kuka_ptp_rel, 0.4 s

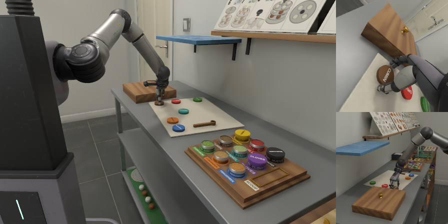R joints 123 10 -37 100 -74 43 56, 489 -370 26, 0 0 -100, 99 12 0, 62, tips 13 2 105, 20 77 105, 5 76 106, -9 34 55. Torso joints 708. Base. Camera -619 -427 416, 92 1 -38, 1 -100 0

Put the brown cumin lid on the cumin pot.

PTP_REL {A1 0.06, A2 -0.05, A3 0.02, A4 0.18, A5 0.12, A6 0.00, A7 -0.16}
GRIP(62.6)
